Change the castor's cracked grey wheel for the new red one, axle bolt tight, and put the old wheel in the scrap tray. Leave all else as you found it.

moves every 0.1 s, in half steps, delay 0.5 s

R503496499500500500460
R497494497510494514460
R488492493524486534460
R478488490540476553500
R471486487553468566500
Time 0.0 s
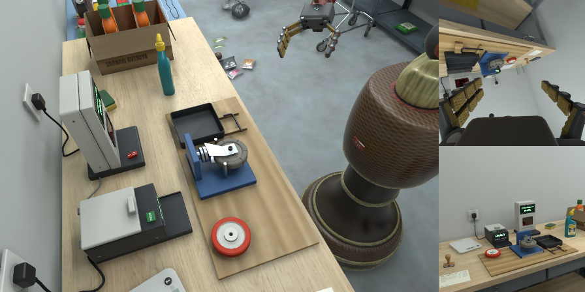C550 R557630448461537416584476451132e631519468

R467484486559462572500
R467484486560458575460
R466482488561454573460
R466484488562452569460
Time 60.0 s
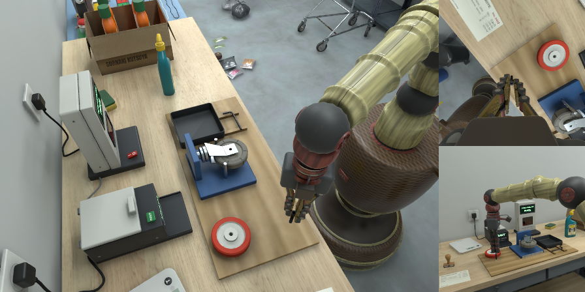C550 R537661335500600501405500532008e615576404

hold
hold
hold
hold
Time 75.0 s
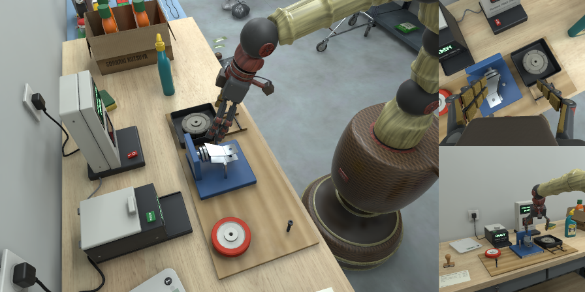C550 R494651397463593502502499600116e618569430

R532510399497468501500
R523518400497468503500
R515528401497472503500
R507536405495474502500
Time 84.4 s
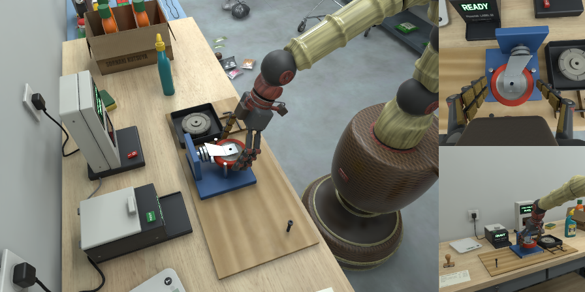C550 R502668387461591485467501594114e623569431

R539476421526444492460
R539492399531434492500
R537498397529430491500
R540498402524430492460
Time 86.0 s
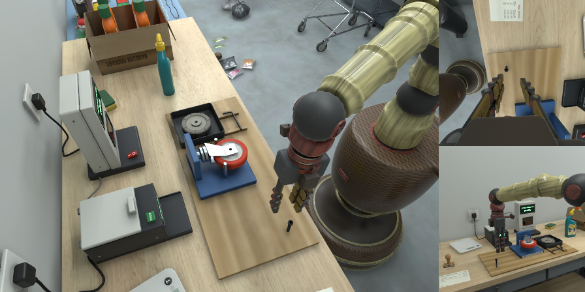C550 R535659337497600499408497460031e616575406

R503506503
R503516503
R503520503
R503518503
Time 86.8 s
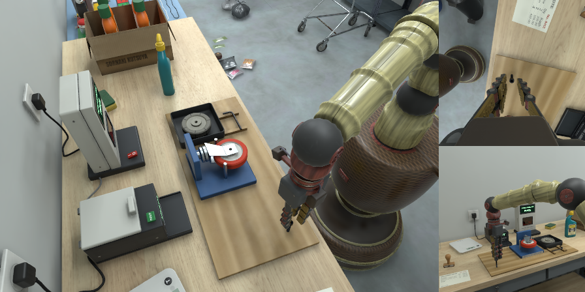C550 R538668335500600501418501443025e614577404

hold
R501496503
hold
hold
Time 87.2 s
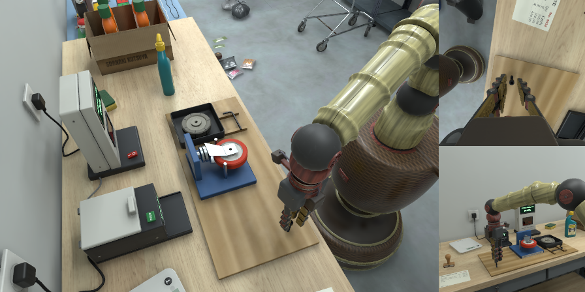C550 R538670335500600501418500443025e614577404

hold
hold
hold
hold
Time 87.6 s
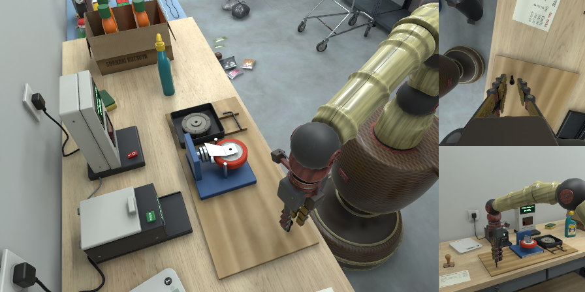C550 R538670335501600500418500443023e614577404

hold
hold
hold
R501470503500496500500
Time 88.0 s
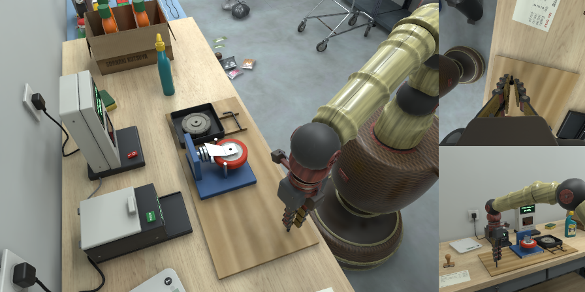C550 R538670335501600500418500443009e614577404

R501440503500492500500
R501412504499488502500
R498402510500484500500
R487404525500482500500
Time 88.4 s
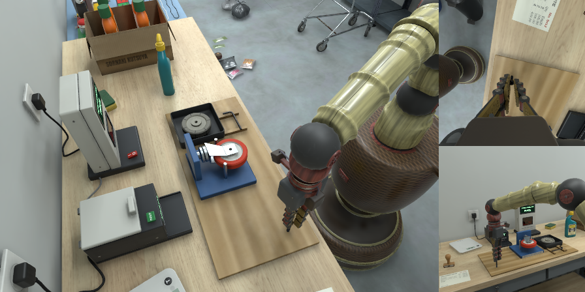C550 R538670335501600500418500443008e614577404

R471418545500480500500
R457446567500480500500
R447474581500480500500
R443492588502482501500
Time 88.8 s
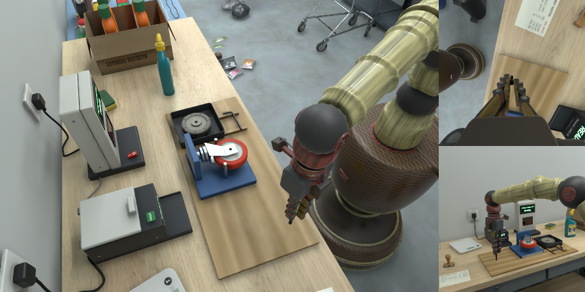C550 R537654335500600500423500436008e616575406

R443498588502484501500
R443500586502484501500
R443500588501482503500
R443498588501482503500
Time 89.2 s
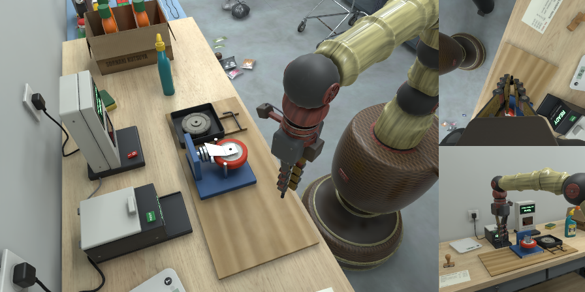C550 R529642348500600499433500425008e614573411

R445498587500484500500
R447500583500486500500
R452506574502486501500
R469516550501490503500
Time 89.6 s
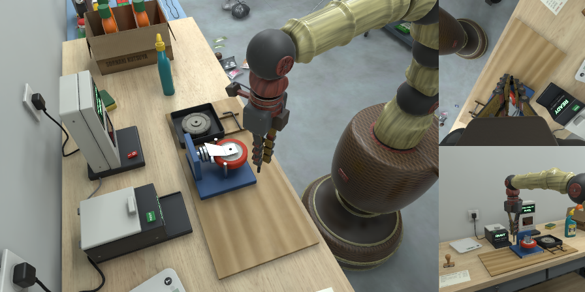C550 R516642367501600500444500417008e608574417

R487526525
R498518510
hold
hold
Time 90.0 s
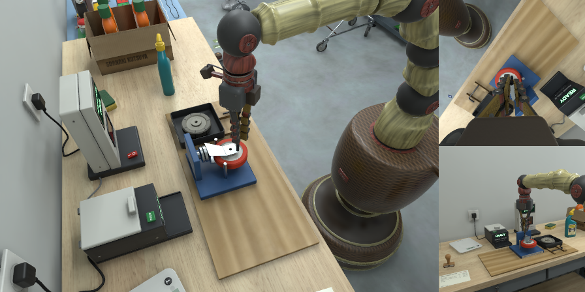C550 R504643384501600500454500411008e602576422

hold
R501498503
hold
hold
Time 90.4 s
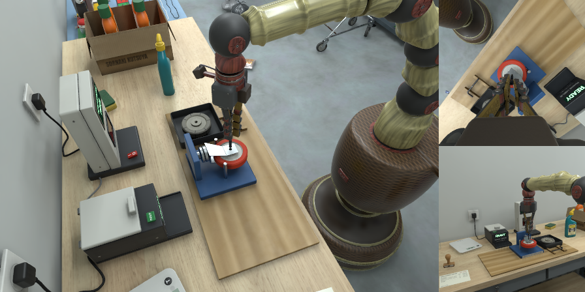C550 R502647387500600500455500411008e601576423

R502498501
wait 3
R501498503
R501502503501500498500
R500506500
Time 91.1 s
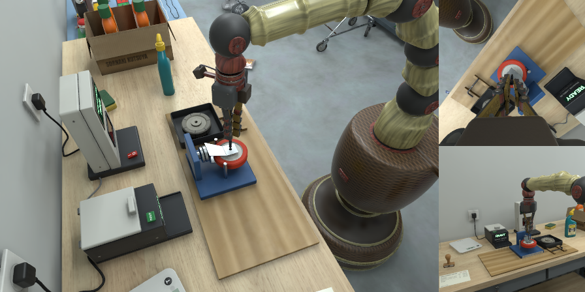C550 R502647387500600500455500411008e601576423

R500508500
R502508501
R503506503
R501508503
R501508503
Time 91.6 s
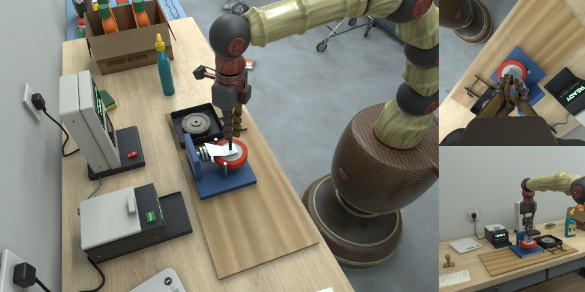C550 R501648387501600500455501411008e600577423

R501508503
R501506503
R501506503
R503508503
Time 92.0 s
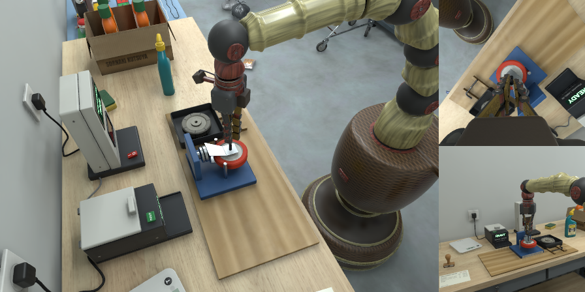C550 R501651387501600501455501411008e600577423

R503508503
R501506503
R501506503
R501506503
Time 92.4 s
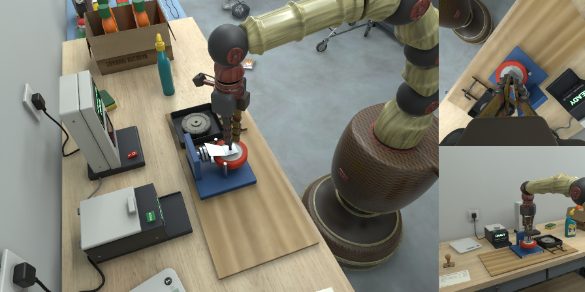C550 R501653387501600501455501411008e600578423

R501506503
R503508503
R503508503
R501506503
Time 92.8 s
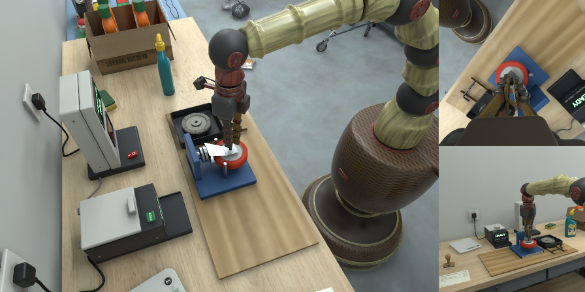C550 R501655387501600500455501411008e600578423

R501506503
R501508503
R501496503
hold
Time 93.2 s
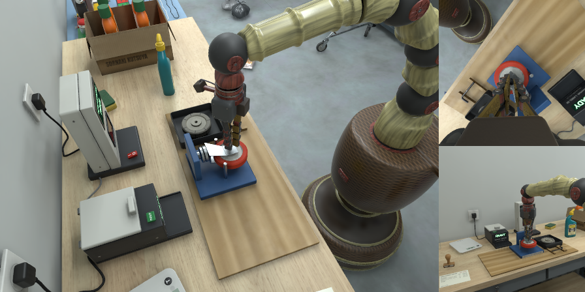C550 R501658387501600501455501411008e600578423

hold
hold
hold
hold
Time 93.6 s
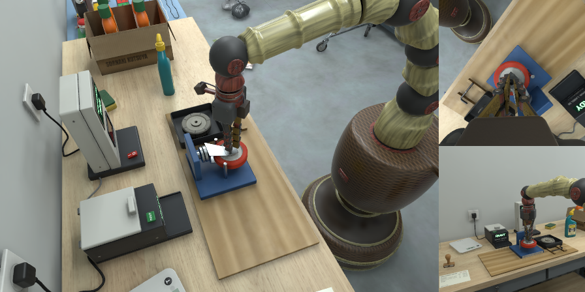C550 R501659387501600501455501411008e599578422

R502496501500524500507
R502496501500552500500
R502496501500580500500
R502496501500602500500
R502496501500612500500
R502498501502616501500
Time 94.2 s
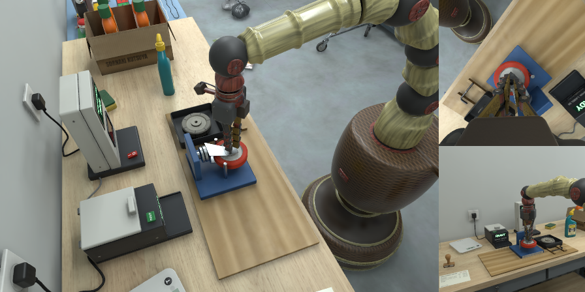C550 R501659387501600501453501412008e600578422

R502498501502616501500
R502498501500614500500
R503498499500614500500
R503498499500616500500
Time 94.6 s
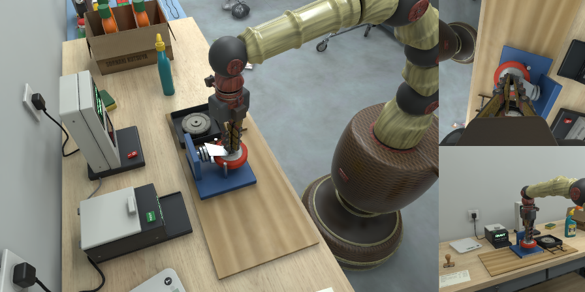C550 R501659387501600501409501458008e599578423

R503498499500616500500
R503498499499616502500
R503498499499616502500
R501498498500614500500
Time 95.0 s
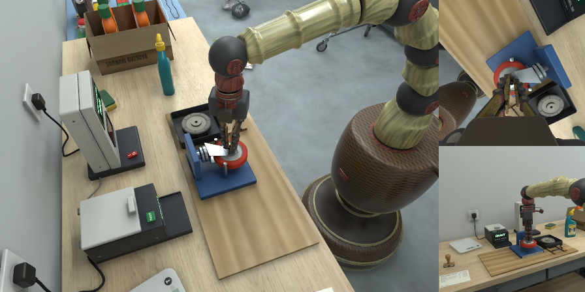C550 R501659387501600501409501542009e599578422

R501498498500614500500
R501498498500616500500
R501498498499616502500
R501498498501616503500
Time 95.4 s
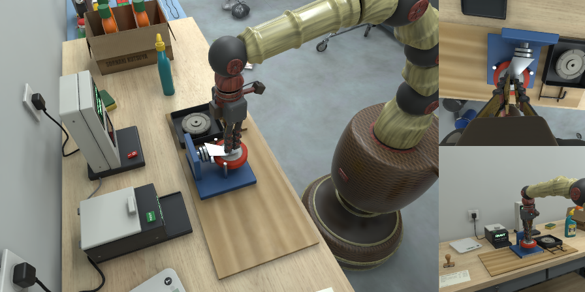C550 R501659387501600501474500597009e600578423

R499498497501616503500
R499498497499614502500
R498498499499614502500
R498498499499616502500
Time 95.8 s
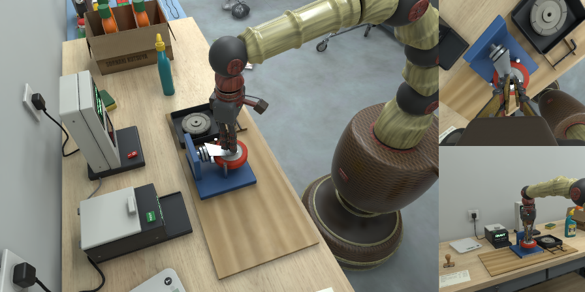C550 R502659387502600501557499582009e599578423

R498498499499616502500
R500498500501612503500
R500498500501590503500
R500498500500566500510
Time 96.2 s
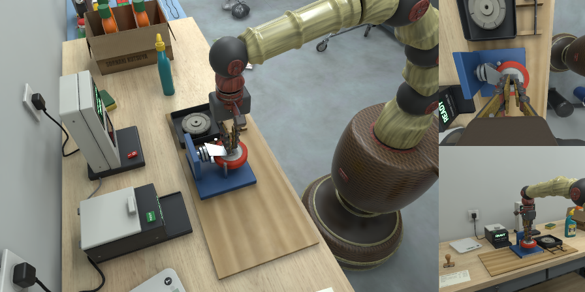C550 R502659387501600501599499510009e599578422

R499498502500538500500
R499498502499510502500
R499498502499478502500
R499498502500450500500
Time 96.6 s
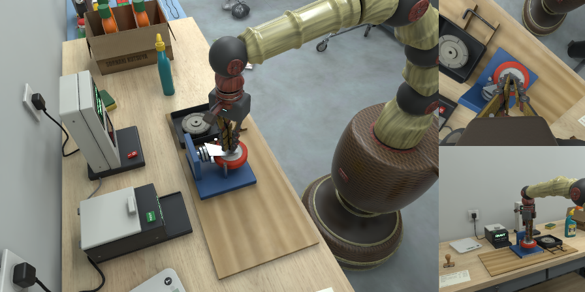C550 R502659387501600501574500433009e599578422

R499498502500418500500
R501498503498392499500
R503494503498382499500
R503496503498382499500
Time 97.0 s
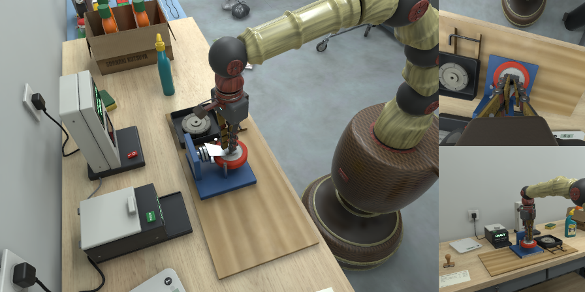C550 R502659387501600501559500419009e599578422

R503496503498382499500
R501498503500382500500
R501498503499382502500
R502498501498382499500
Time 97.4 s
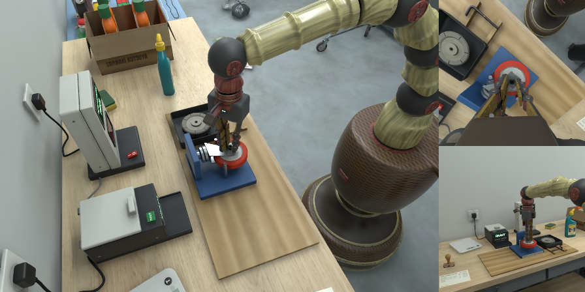C550 R501659387501600501596499472019e599578422

R503496503498382499500
R501496503498382499500
R501496503500382500500
R501496503500382500500
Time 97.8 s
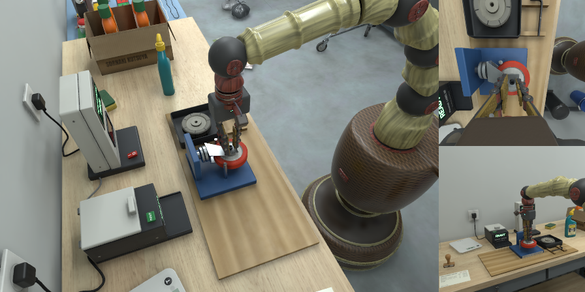C550 R501659387501600501582499557019e600578422

R501496503500382500500
R501496503498382499500
R501496503498382499500
R503498503500382500500
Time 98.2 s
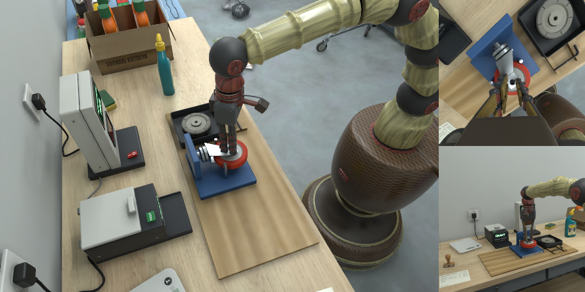C550 R501659387501600500508500600019e600578422

R503498503500382500500
R501496503500382500500
R501496503498384499500
R501498503498382499500
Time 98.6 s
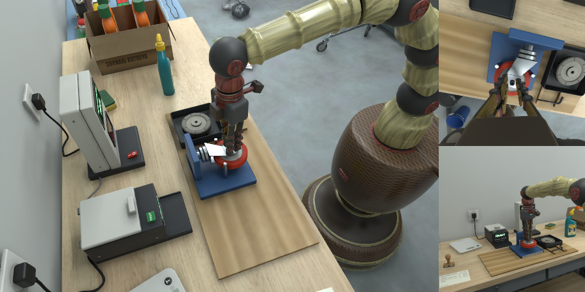C550 R501659387501600500427501569019e599578422

R501498503500382500500
R501496503500382500500
R502496501498382499500
R501496503498386499500
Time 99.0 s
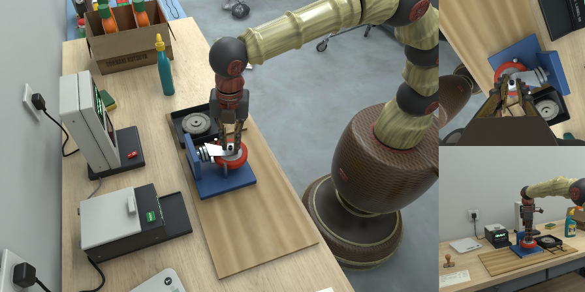C550 R501659387501600501401501487019e599578422

R503498503500408500500
R503498503500432500489
R501496503498462499500
R501496503498486499500
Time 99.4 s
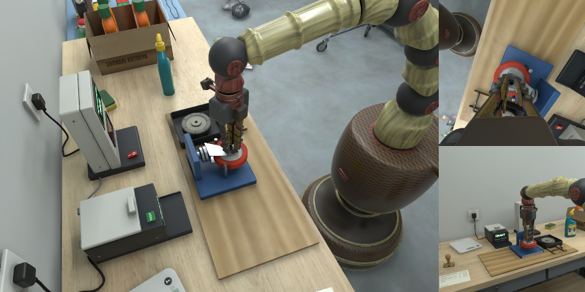C550 R501659387501600501448501415019e599578422

R501496503500496500500
hold
hold
hold
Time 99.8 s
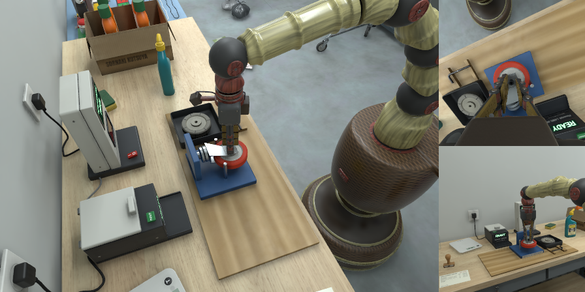C550 R502659387501600501507501400019e599578422

hold
R501498503499500502497
hold
hold
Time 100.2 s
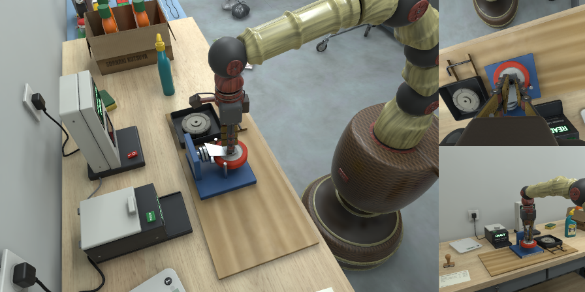C550 R501659387501600501511501401011e599578422

R501498503500526500500
R501498503500554500500
R501498503500582500500
R502498501500606500500
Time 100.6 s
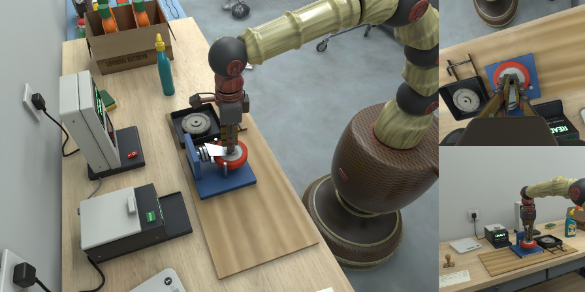C550 R501659387501600501511501401010e600578422

R502498501500616500500
R504498501500618500500
R504498501500618500500
R504498501500618500500
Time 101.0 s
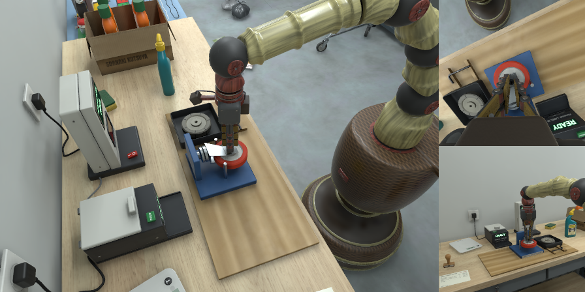C550 R501659387501600501483501401010e599578422

R503498499502618501500
R503498499502618501500
R503498499500618500500
R503498499499618502500
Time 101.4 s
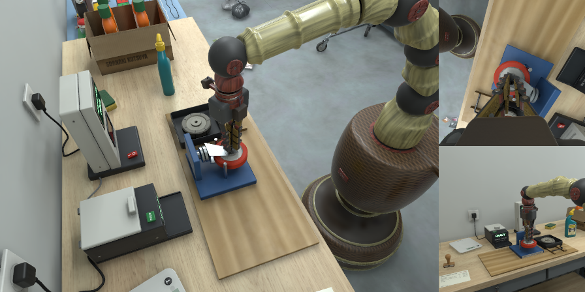C550 R501659387501600501414501449010e599578423

R503498499499618502500
R501498498500618500500
R501498498500618500500
R501498498499618502500
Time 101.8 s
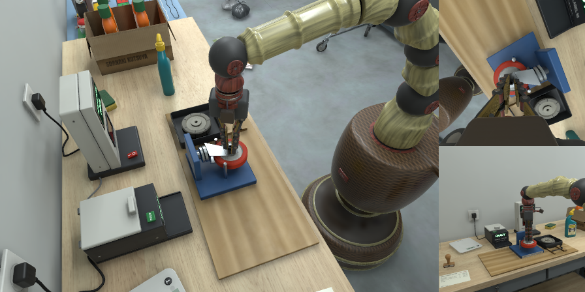C550 R501659387501600501406500534010e599578422

R501498498499618502500
R501498498499618502500
R501498498499618502500
R499498497499618502500
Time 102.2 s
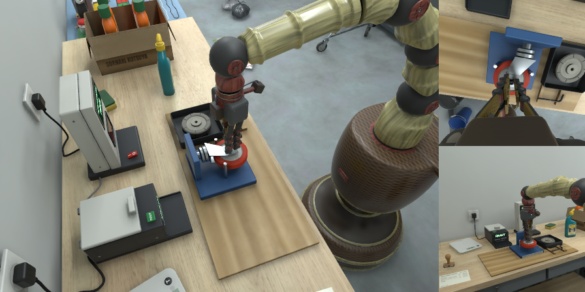C550 R502659387502600501468499595010e599578422

R498498499499618502500
R498498499499618502500
R498498499501618503500
R500498500501618503500
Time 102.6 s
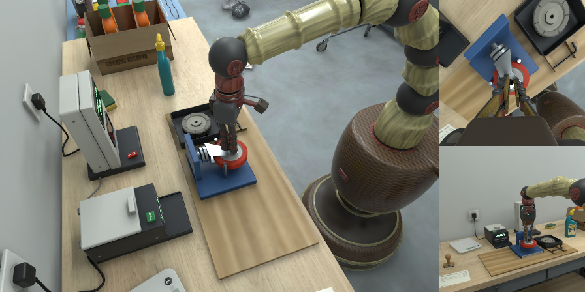C550 R502659387501600501553498585010e599578422

R500498500499618502500
R499498502499614502500
R499498502501594503500
R499498502501568503509
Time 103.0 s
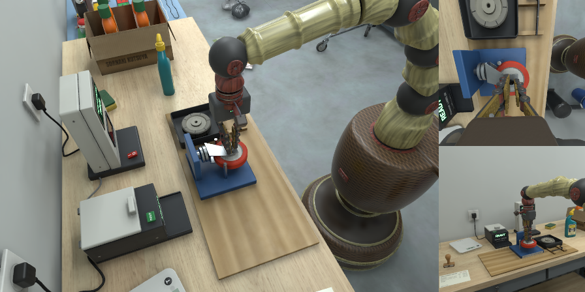C550 R502659387502600501599498512010e599579422

R499498502499538502500
R499498502499510502500
R499498502500478500500
R501498503500450500500
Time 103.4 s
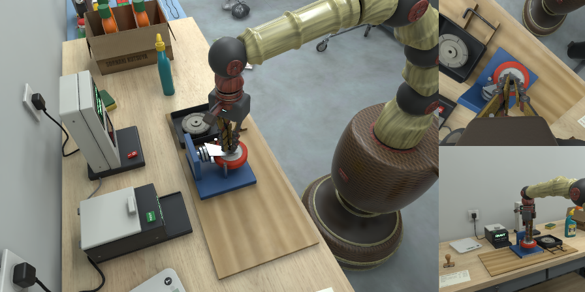C550 R502659387502600501574499433010e599578422

R503496503500418500500
R505494504498394499500
R503494503498384499500
R501496503498382499500
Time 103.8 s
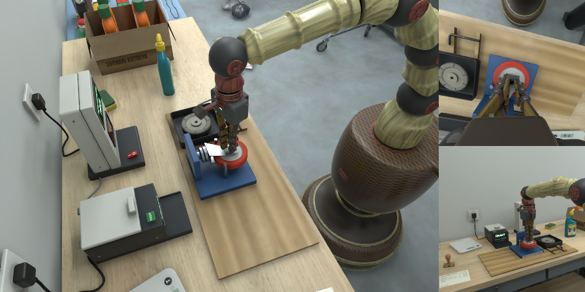C550 R501659387501600501559500419017e599579422

R502498501498382499500
R501498503498382499500
R501496503500382500500
R501496503500382500500
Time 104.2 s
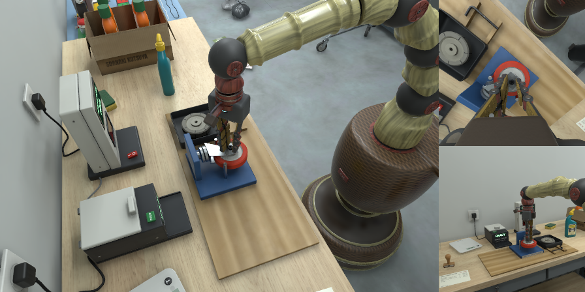C550 R502659387501600501596499472019e599578422

R501496503498382499500
R501498503498382499500
R501498503498382499500
R503496503500382500500
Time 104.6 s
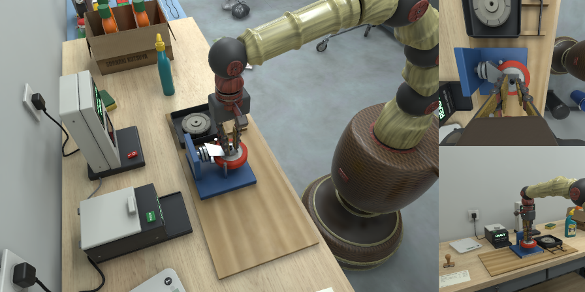C550 R501659387501600501582498557019e599578422

R501496503500382500500
R501496503498382499500
R501498503498382499500
R501498503500382500500
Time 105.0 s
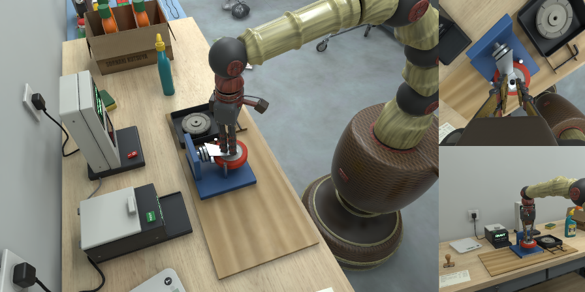C550 R501659387501600501508499600019e599578422

R503496503500382500500
R501496503498382499500
R501496503498382499500
R501498503500382500500
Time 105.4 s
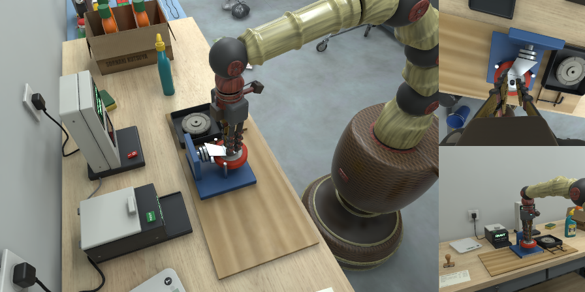C550 R501659387501600501428500569019e599578422

R501496503500382500500
R504496501498382499500
R503496503498382499500
R501498503498386499500
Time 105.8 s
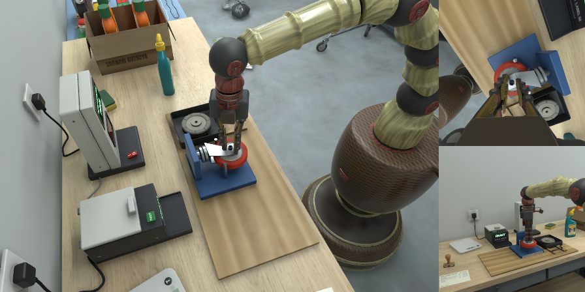C550 R501659387501600501401501487019e599578422

R501498503500408500500
R501498503500434500489
R501496503498462499500
R501496503497484501500
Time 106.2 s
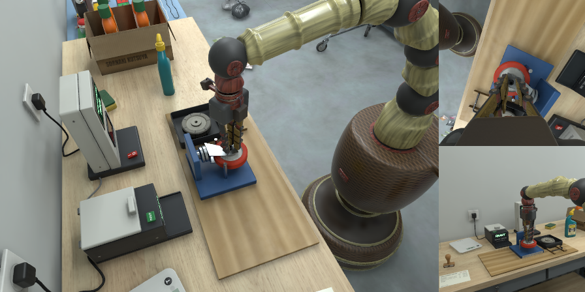C550 R502659387501600501448501415019e599578422

hold
R503496503500500500500
hold
hold
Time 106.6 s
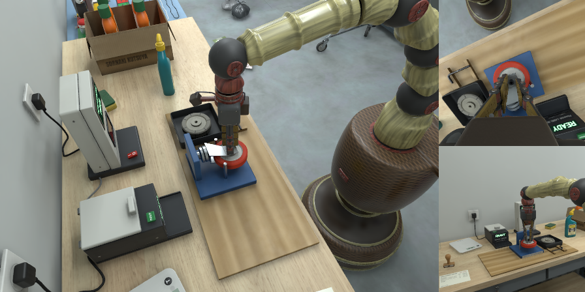C550 R501659387501600501507501400019e599578422

hold
hold
R501498503500524500497
R501498503500554500500
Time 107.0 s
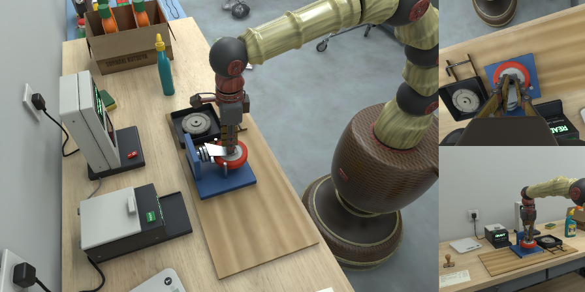C550 R502659387501600500510500401010e599578423

R501498503502584501500
R501498503502606501500
R502498501499616502500
R502498501499618502500
